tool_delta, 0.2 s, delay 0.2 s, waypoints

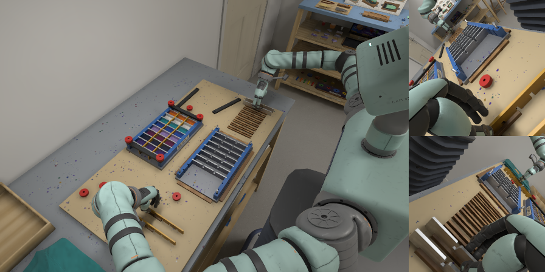R 279 745 888, 0 100 0, -53 0 -85, 11, tips 13 28 104, 20 51 105, 5 51 105. L -126 728 369, 0 100 0, -54 0 -84, 11, tips 12 -27 105, 20 -51 105, 6 -51 105. Base. Camera 784, 4 73 68, 100 -5 0

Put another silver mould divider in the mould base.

R500502503500500500496t500503500i500497500m500497500 L500501500500500500501t500500500i500500500m500500500 B500500500
